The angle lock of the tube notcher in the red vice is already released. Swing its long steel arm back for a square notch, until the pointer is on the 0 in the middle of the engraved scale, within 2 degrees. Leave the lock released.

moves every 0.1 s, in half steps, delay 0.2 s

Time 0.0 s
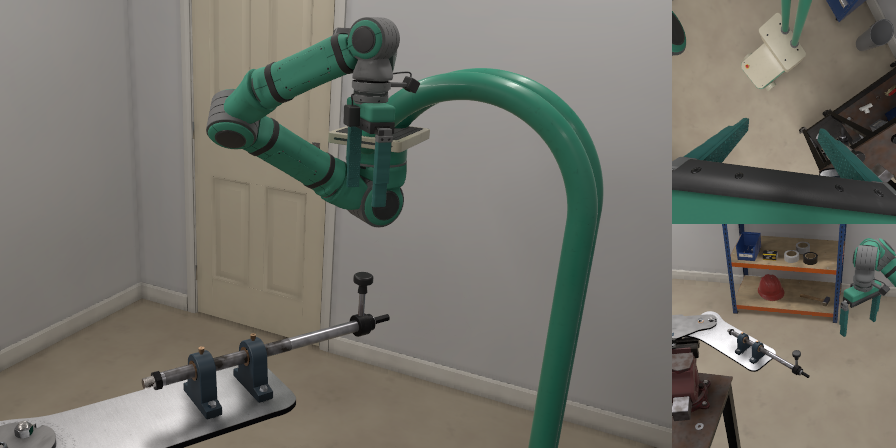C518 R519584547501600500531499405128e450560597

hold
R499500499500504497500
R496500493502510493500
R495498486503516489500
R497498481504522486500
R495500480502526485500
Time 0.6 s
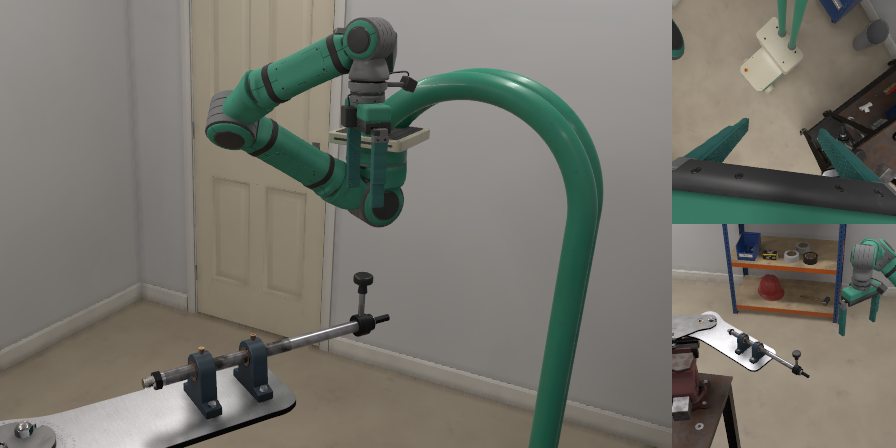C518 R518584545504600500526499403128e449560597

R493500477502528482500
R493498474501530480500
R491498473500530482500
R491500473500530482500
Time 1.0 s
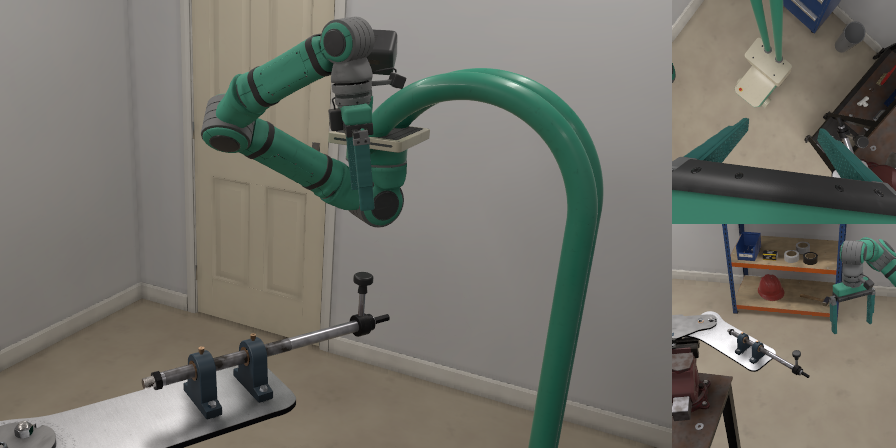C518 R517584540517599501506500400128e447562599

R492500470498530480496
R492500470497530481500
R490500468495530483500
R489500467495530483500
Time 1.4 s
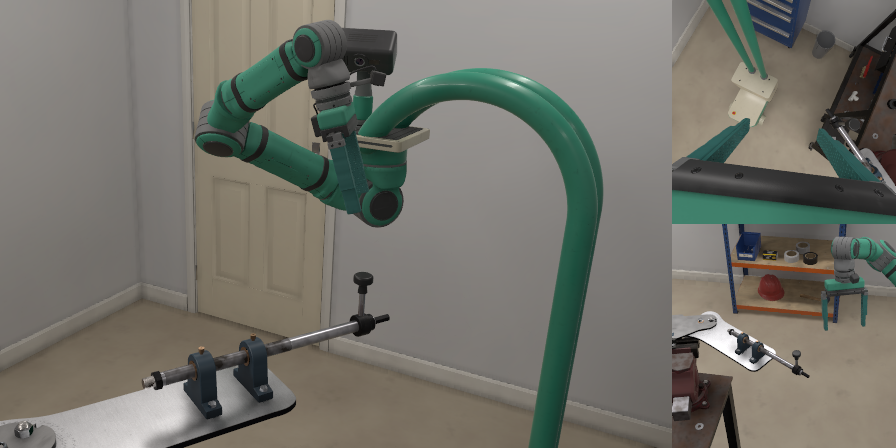C518 R515584534531595494482500402124e443566603

R489500467494530484500
R489500467492532483500
R488500465491532484496
R486500464491530484500
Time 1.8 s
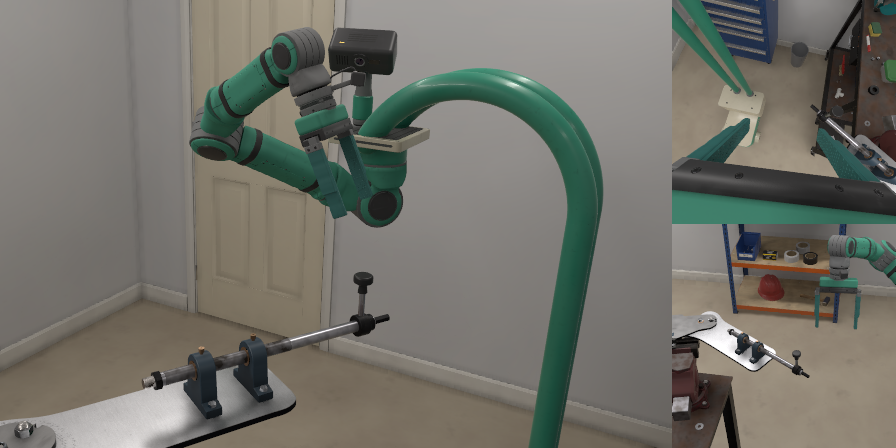C518 R513584527540590483460500408124e439569607

R486500464489530485500
R482502462489532485500
R485502462489532488495
R484502461488532489500
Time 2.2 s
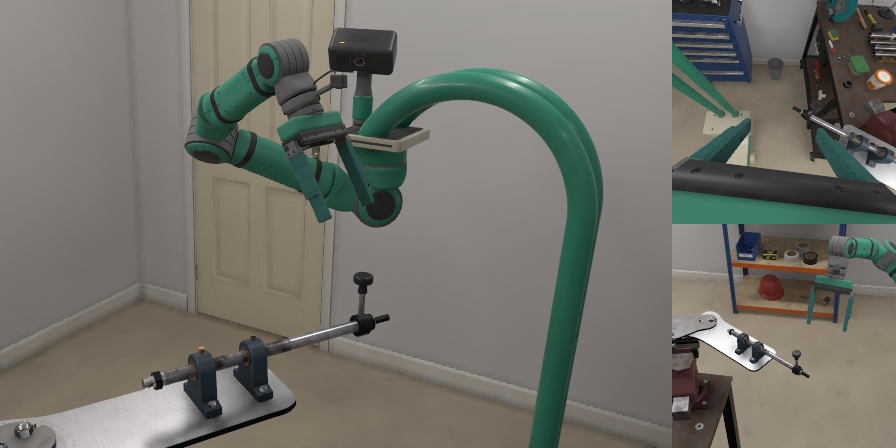C518 R510584519544583466439500421120e435573613

R482502462488532489500e490508525
R479502462488532489500
R479504459488532492495
R479504459488532492500
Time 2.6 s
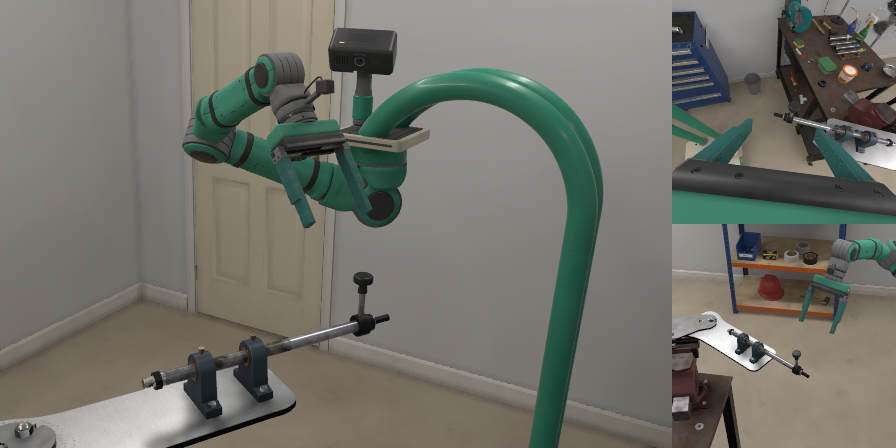C518 R506585511541577451424500435115e432574619

R479504459489532494500e499494514
R475506460490534495500e499504499
R477508459492534497495e499508487
R475508460493536498500e504504478
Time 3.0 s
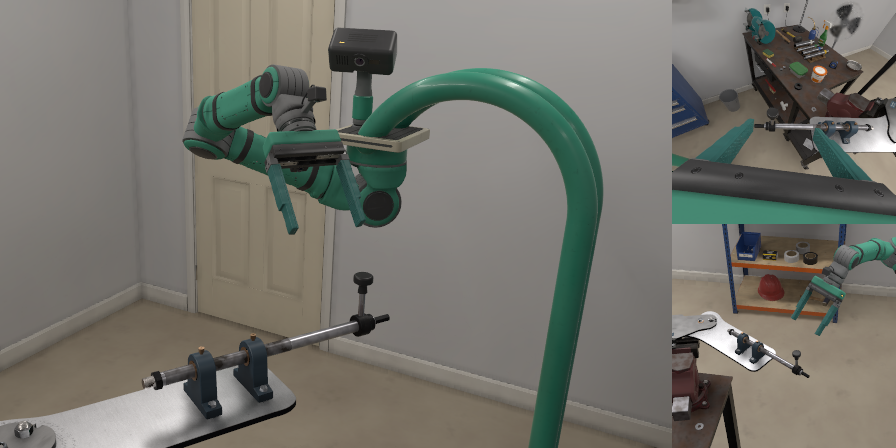C518 R501586501530570435409500459110e432573624

R474508459497536500497e509500468
R472510460499536501500e512498460
R472512460500536500497e515500454
R474512462500536500500e517504450
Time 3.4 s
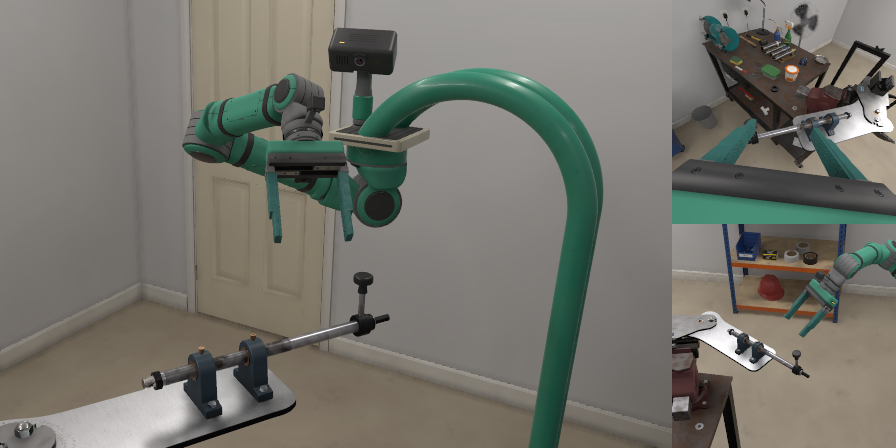C518 R496588492512567427401501485102e433574619

R474514462500536500497e520508444
R474514462499536501500e523498447
R474514462500536503500e527494449
R473514465501536501500e528492448
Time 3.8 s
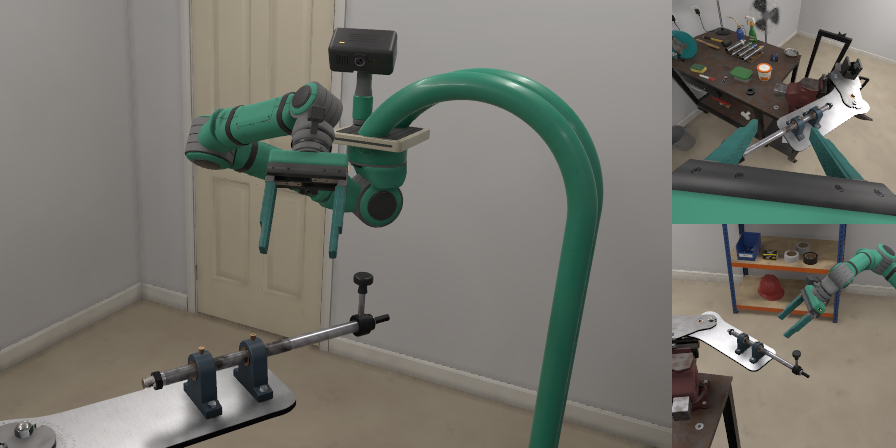C518 R490591485494567426400501509096e436575608

R473516465500536500496e530498446
R475518466499536501500e531500445
R475520466499536501500
R476520468500536500500
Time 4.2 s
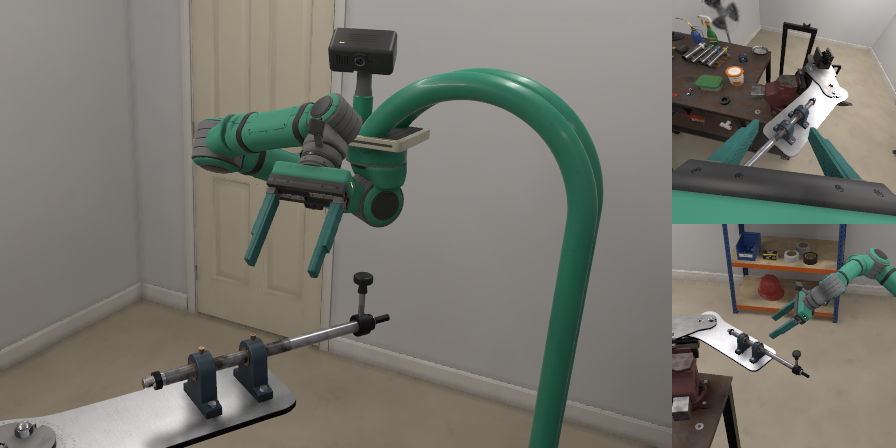C518 R484594476474567431406501535092e442574596

R476520468500536500500
R476522468500536500500
R476524470501534501497
R479526473500534503497
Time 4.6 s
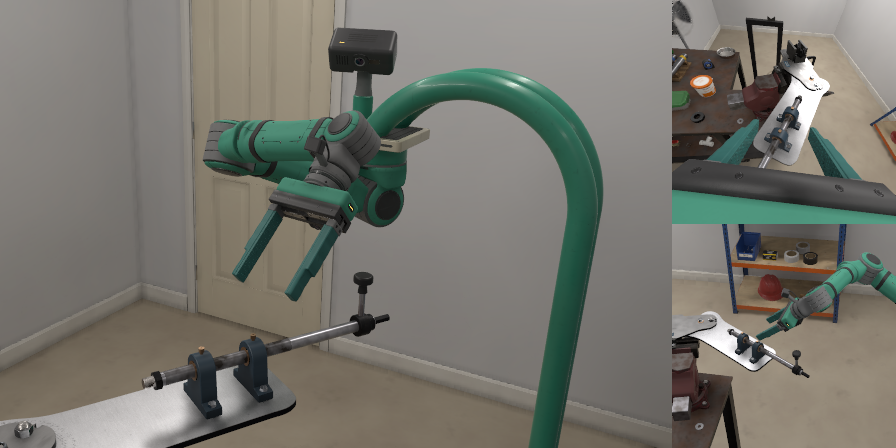C518 R478599468454567442422501562092e450573585

R483528475499532501500
R484532477499526501500
R487538480500518500500
R491536484500508500500
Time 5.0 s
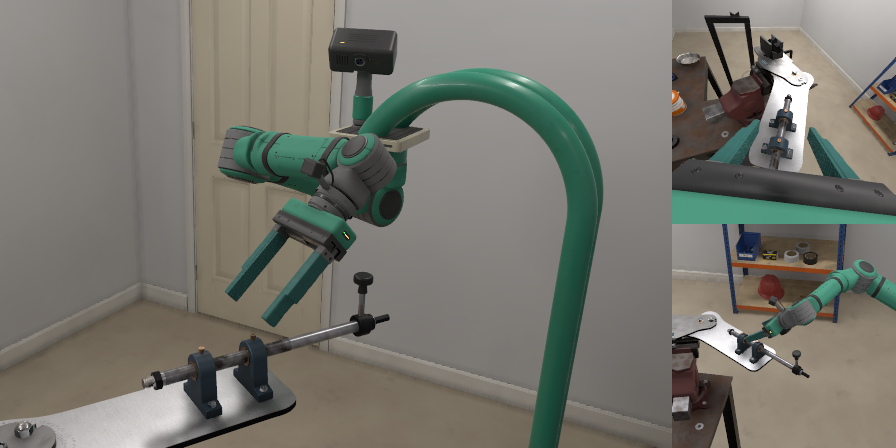C518 R474604463442567454438500578089e460573574

R495530491500502500500
R499518499
hold
R500500500
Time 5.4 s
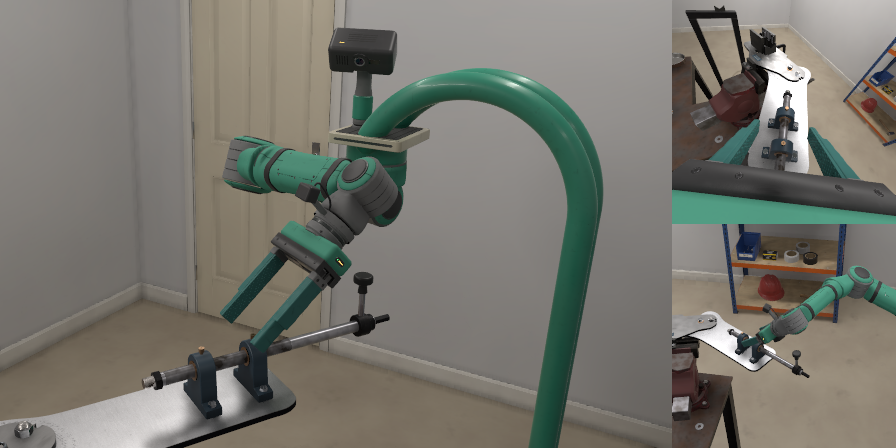C518 R472613459438567459445500583089e463577569

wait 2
R499506501
R497518500500500500495
R497528500
R497534500500500500491
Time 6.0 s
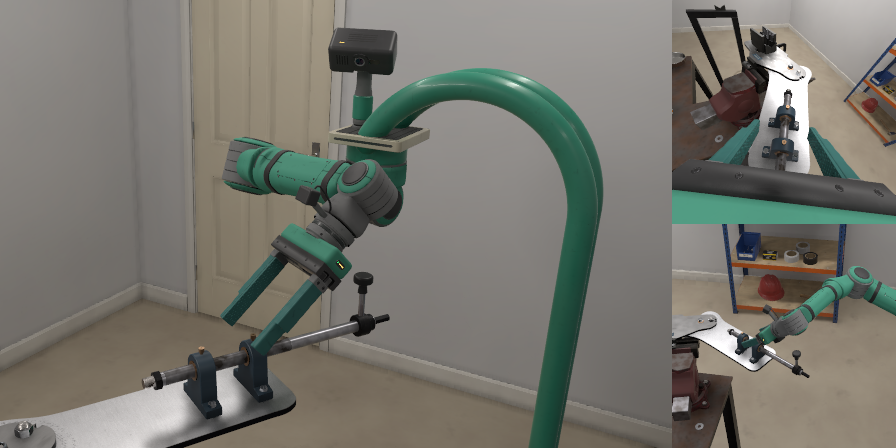C518 R472614459439567459444500583089e463578569

R497536500
R497532500500500500496
R499524501
R499518501
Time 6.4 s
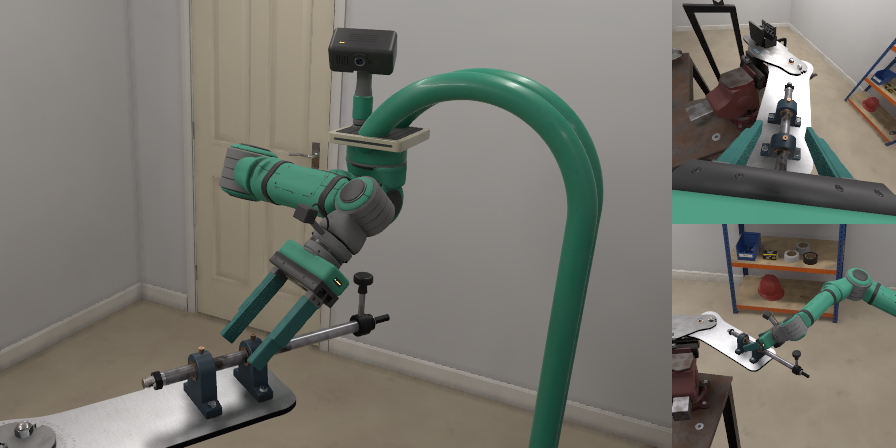C518 R471621459438567459444500583078e461581568

R500512500
hold
hold
R500500500500500500460
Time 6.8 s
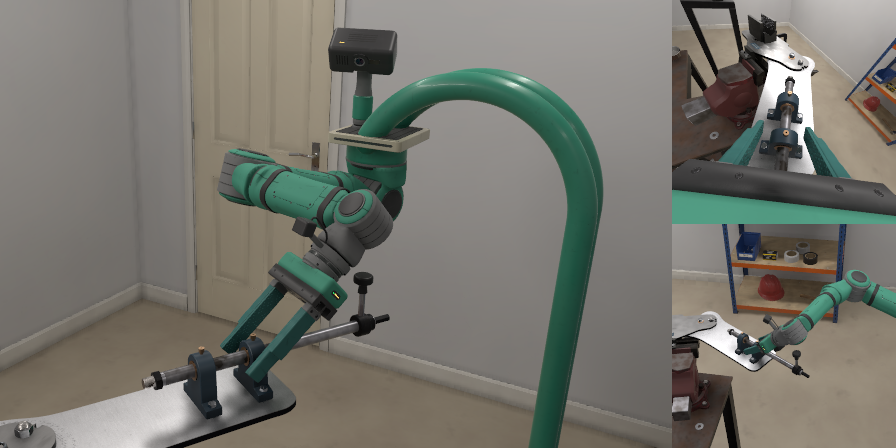C518 R471625459438567459444500583074e461584568

R500500500500500500460
R500500500500500500460
R501500499500500500490
R500500503500498500490
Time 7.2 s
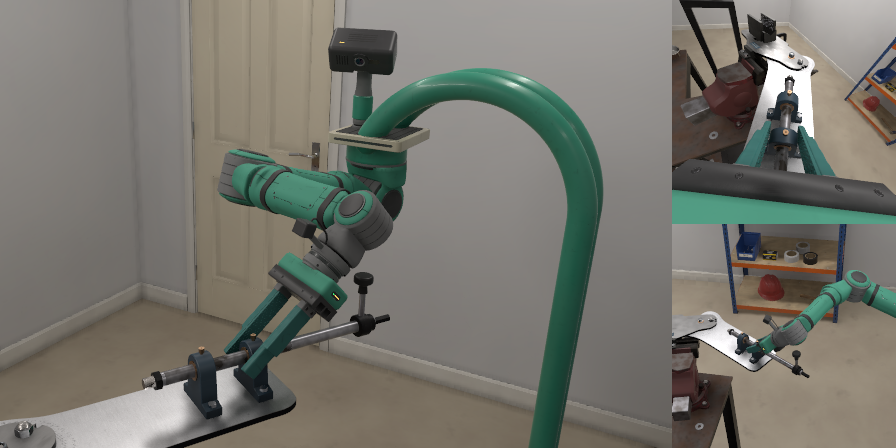C518 R471625459438567459445500583047e461584568

R495500510500496500490
R488500519500492500500
R479500530500486500500
R468500539500482500500
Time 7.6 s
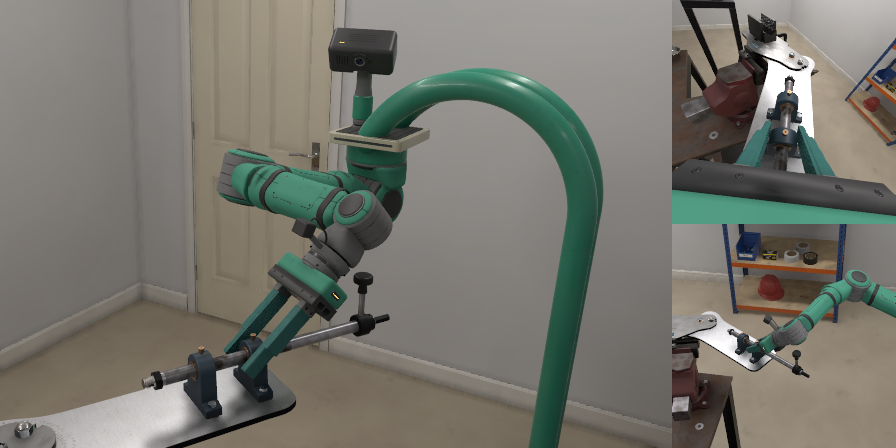C518 R471625459439567458444500583048e460584569

R456500550500478500500
R448500555500474500500
R439500558500474500500
R438500553500474500500
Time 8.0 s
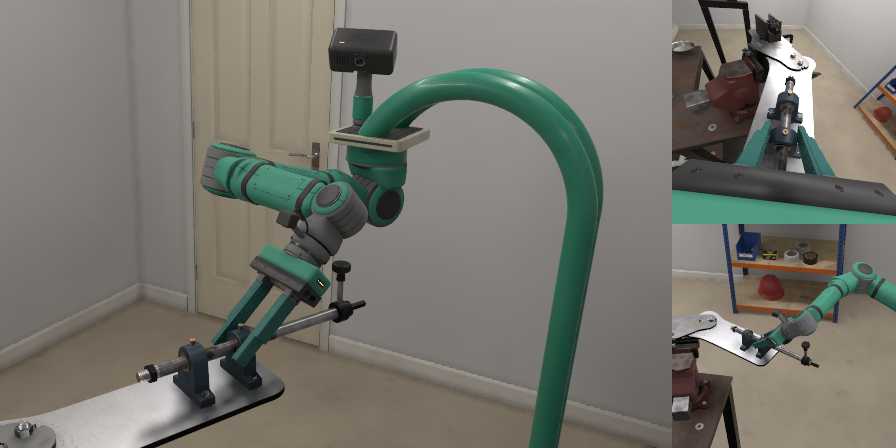C518 R466625466444567451435500576048e448583582

R434500549500476500500
R431500546500476500500
R428500543500476500500
R424500539501476501500
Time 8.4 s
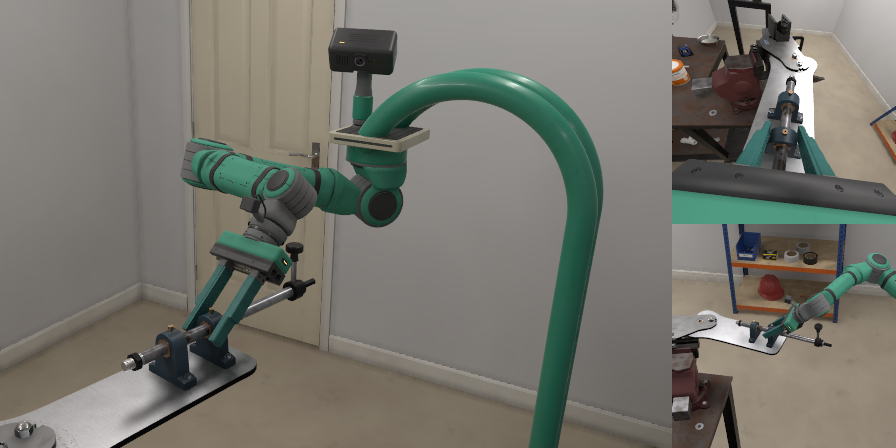C518 R452625479458567438418501557048e433587606

R423502534501476501500
R423502529500478500500
R429502523500480500500
R437502517501484501500
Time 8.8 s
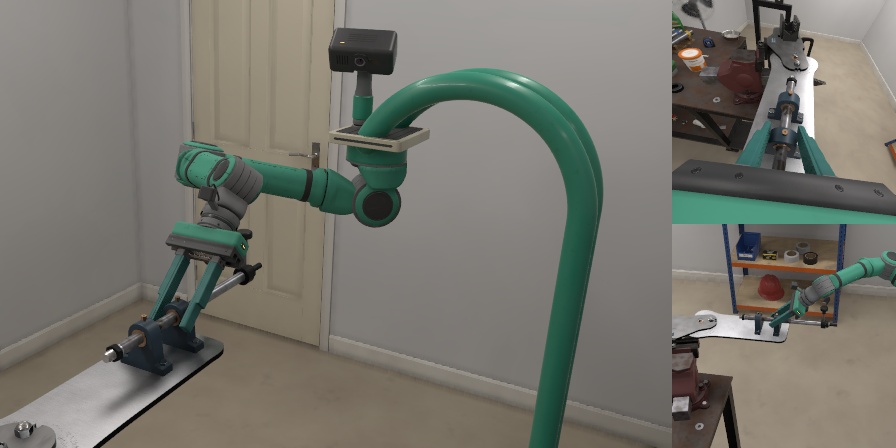C518 R438625487473567431407501537048e425593627

R448502512500488503500
R459502508499492501500
R470502506500496500500
R480502502501498501500
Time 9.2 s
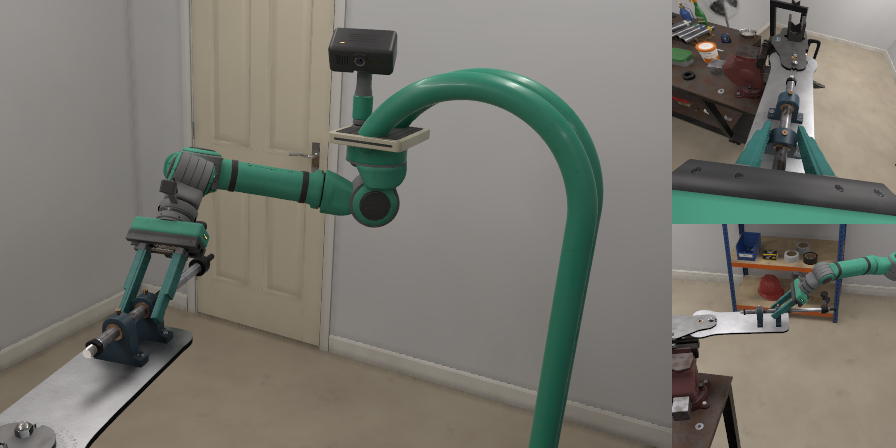C518 R425625492484567427402501522048e423599637

R490502501
R494502500
hold
hold
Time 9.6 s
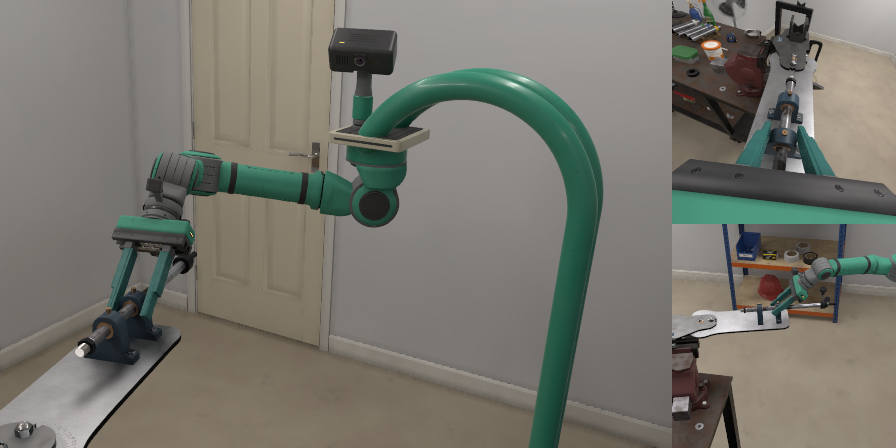C518 R421625492488567427401501517048e422601639

R500500500500500500500
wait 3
R500500500500500500540
R500500500500500500540
R500500500500500500540
R500500500500500500512
R500498500500500500504
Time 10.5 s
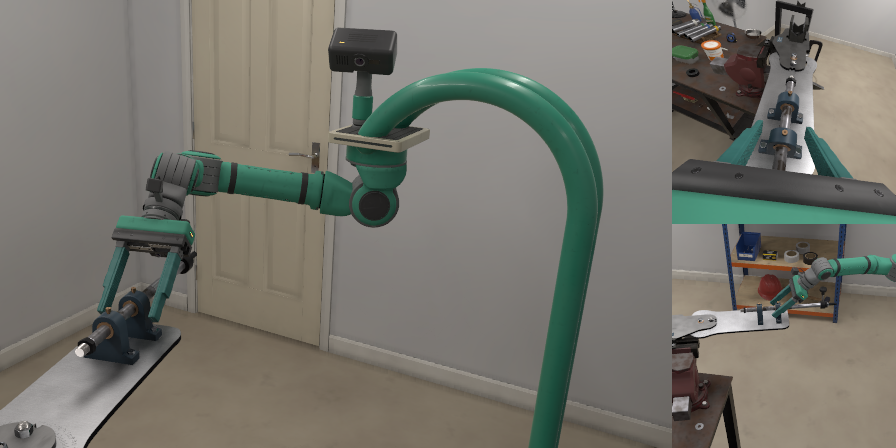C518 R421625493488567427401501517077e422601639

R497484500500504500500
R497468500501504501512
R498450504
R501436510500500500519
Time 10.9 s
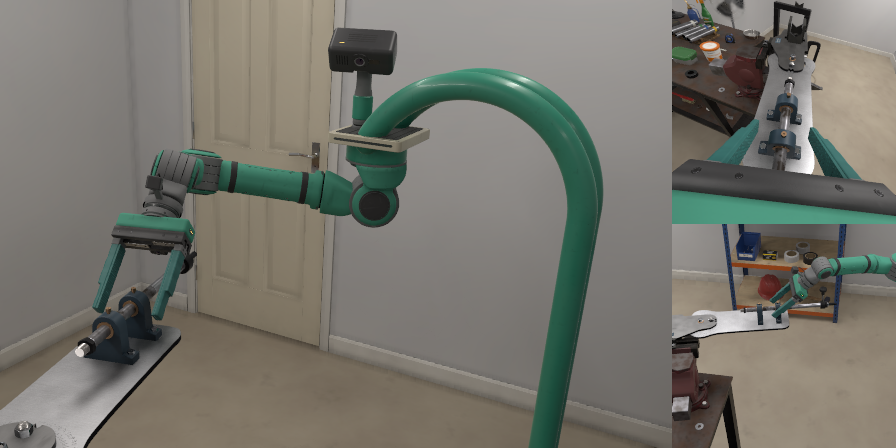C518 R421623492487567427402501519103e422600638

R503426519
R504420526500500500505
R505422533
R509426540
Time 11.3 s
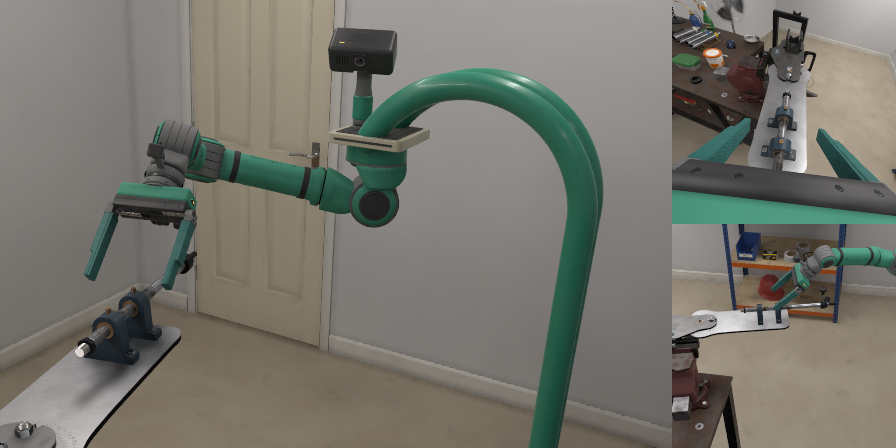C518 R421608495486567427402500519128e424592639

R509434543
R509446543
R507460537
R505472533
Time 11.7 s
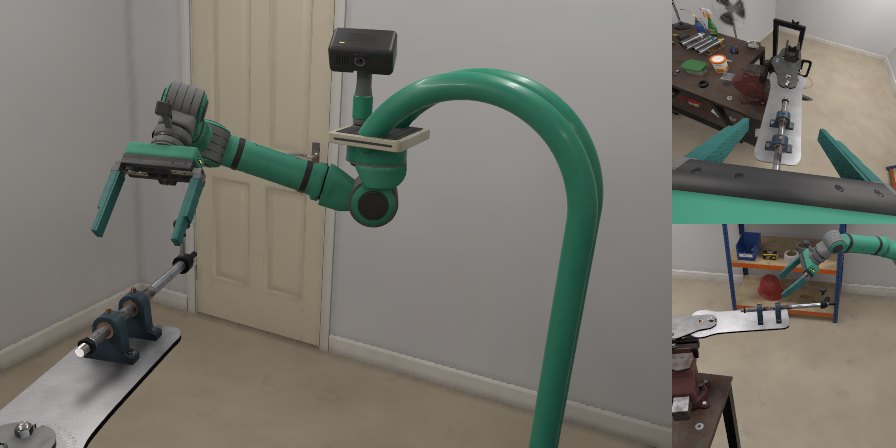C518 R423594503486567427402500519128e426583644

R503486519
hold
hold
R500500500
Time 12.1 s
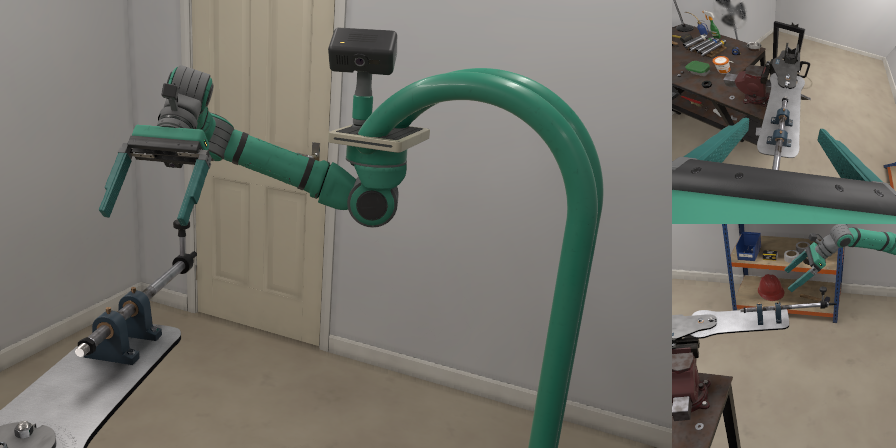C518 R424588510486567427402500519128e427580650

hold
hold
hold
hold
